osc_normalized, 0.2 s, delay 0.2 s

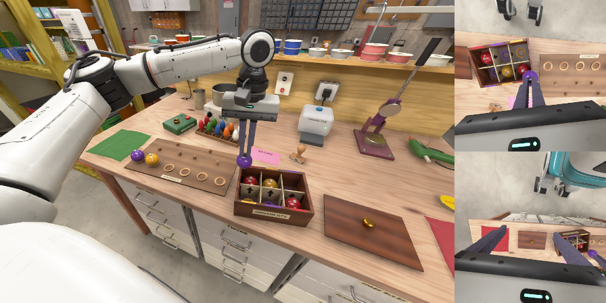R 332 -242 331, 0 0 -100, 0 100 0, 128. L 490 163 158, 0 1 -100, -30 95 1, 8. Base. Camera 145 40 465, 68 36 -64, 47 -88 0

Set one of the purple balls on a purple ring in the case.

[0.000, 0.000, 0.000, 0.000, 0.000, 0.000, -1.00, 0.060, -0.281, -0.001, -0.004, 0.001, 0.001, 0.91, 0.000, 0.000, 0.000]
